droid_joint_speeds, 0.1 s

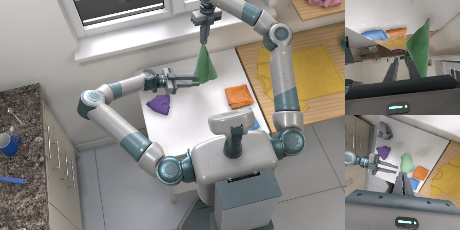R joints 114 14 -88 62 -62 105 42, 660 -52 1181, -10 13 -99, 19 -97 -15, 3. L joints 107 40 -127 106 17 28 67, 586 9 989, 0 -94 -34, 100 0 -1, 30. Torso joints 637. Base. Camera -530 254 2536, 52 -5 -85, -22 -97 -8

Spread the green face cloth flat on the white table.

[0.00, 0.00, 0.00, 0.00, 0.00, 0.00, 0.00, 0.97, -0.15, -0.21, 0.16, -0.03, 0.06, -0.22, -0.03, 0.77, 0.000, 0.000, 0.000, 0.00]
